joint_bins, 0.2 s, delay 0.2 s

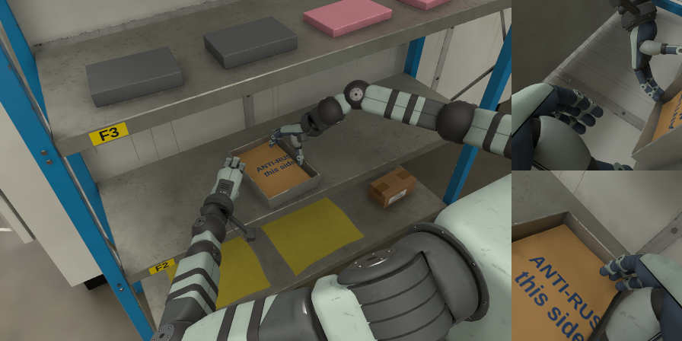R joints 67 8 120 51 47 30 -86, 653 17 600, -4 25 -97, 97 23 2, 81, tips 13 -16 100, 18 93 101, 4 99 99, -11 96 99. L joints 38 59 116 95 -10 -10 -128, 587 192 647, 66 -39 -64, -42 52 -74, 56, tips 12 -5 105, 18 -74 105, 4 -74 105, -11 -74 102. Torso joints 478. Camera -69 429 1336, 66 -29 -69, -46 -89 -6

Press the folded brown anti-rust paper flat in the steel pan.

126 127 134 127 129 131 124 255 128 134 131 128 123 131 128 123 131 128 123 129 120 143 130 150 121 158 144 255 128 133 126 128 124 127 128 122 127 128 123 127 128
